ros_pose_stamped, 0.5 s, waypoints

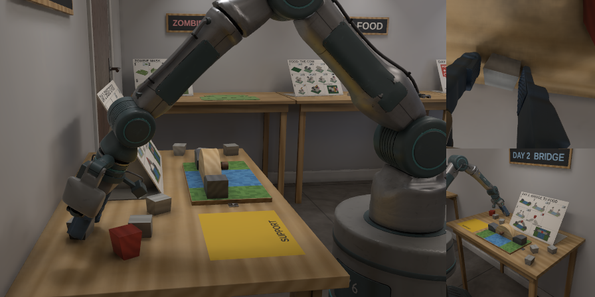R 661 -280 23, 37 -28 -88, 61 79 0, 59. Camera 851 572 385, -51 -83 -23, -85 52 1
pose: {position: {x: 0.6609, y: -0.2796, z: 0.0234}, orientation: {x: 0.311, y: 0.919, z: -0.078, w: 0.228}}
gripper: {position: 0.0590}

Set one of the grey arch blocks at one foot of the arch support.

pose: {position: {x: 0.6601, y: -0.2843, z: 0.0204}, orientation: {x: 0.311, y: 0.919, z: -0.078, w: 0.229}}
